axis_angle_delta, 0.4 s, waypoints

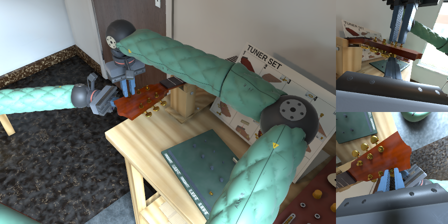R 699 177 1034, 0 0 -100, -83 56 0, 14. L 699 186 973, 6 -98 17, -100 -6 0, 0. Base. Camera 73 -296 1719, 62 33 -71, 46 -89 -1

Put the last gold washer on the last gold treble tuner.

right position: 0.1 0.0 -0.9; rotation: 0.80 0.60 0.01 0.4; gripper: 1.2
left position: 0.0 0.0 0.3; rotation: -1.00 -0.09 -0.01 0.7
base: 0.0 0.0 0.0
